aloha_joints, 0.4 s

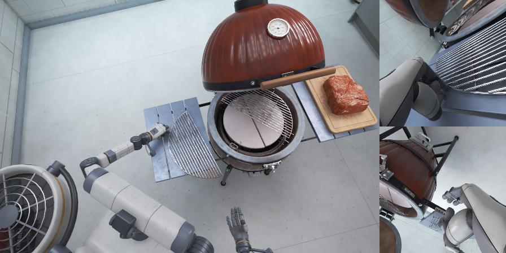R joints -44 13 33 113 91 -59 97, 287 -260 937, 80 59 9, 6 6 -100, 41, tips 21 44 80, 21 100 125, 4 99 125, -13 101 122, -38 122 87. L joints 0 53 -31 84 -17 1 67, 461 294 848, 40 -10 -91, -88 24 -42, 0, tips 21 -44 80, 17 -51 125, 6 -44 74, -10 -40 66, -22 -38 60. Torso joints 690. Camera 144 -170 2108, 30 27 -91, 53 -84 -7
[-0.006, 0.922, -0.540, 1.458, -0.288, 0.010, 1.162, 0.00, 0.021, -0.044, 0.080, 0.017, -0.051, 0.125, 0.006, -0.044, 0.074, -0.010, -0.040, 0.066, -0.022, -0.038, 0.060, -0.777, 0.230, 0.571, 1.966, 1.590, -1.032, 1.687, 0.43, 0.021, 0.044, 0.080, 0.021, 0.100, 0.125, 0.004, 0.099, 0.125, -0.013, 0.101, 0.122, -0.038, 0.122, 0.087, 0.690]

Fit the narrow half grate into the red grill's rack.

[-0.079, 0.891, -0.505, 1.551, -0.308, -0.057, 1.136, 0.00, 0.021, -0.044, 0.080, 0.017, -0.049, 0.125, 0.006, -0.044, 0.074, -0.010, -0.040, 0.067, -0.022, -0.038, 0.060, -0.776, 0.231, 0.571, 1.965, 1.590, -1.032, 1.687, 0.43, 0.021, 0.044, 0.080, 0.021, 0.100, 0.125, 0.004, 0.099, 0.125, -0.013, 0.100, 0.122, -0.038, 0.122, 0.087, 0.690]
